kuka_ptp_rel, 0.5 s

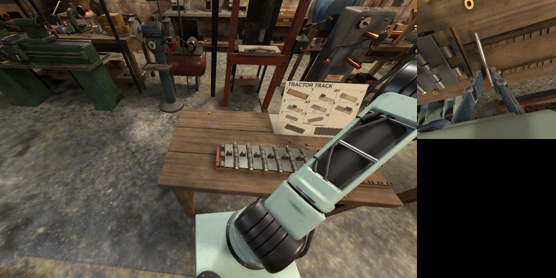R joints 58 47 -7 76 -4 65 -52, 253 -521 75, -20 4 -98, -16 -99 -1, 24. Torso joints 359. Base. Camera -3 129 641, 64 -5 -77, -8 -100 0

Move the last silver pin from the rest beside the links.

PTP_REL {A1 0.16, A2 2.12, A3 0.05, A4 0.43, A5 0.08, A6 -2.55, A7 0.18}
